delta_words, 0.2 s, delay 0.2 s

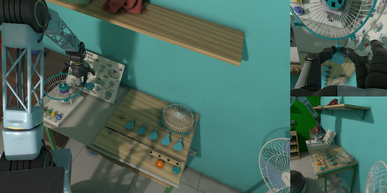R -266 921 974, 6 99 12, 20 -13 97, 8, tips 0 -18 175, 30 101 173, 0 14 178, -30 97 175. Camera 1151, 10 71 70, 99 -14 0

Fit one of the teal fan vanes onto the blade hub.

R left 73 up 15 away 26 ccw 35 close 8t500515494i500493503m500476489r500498500
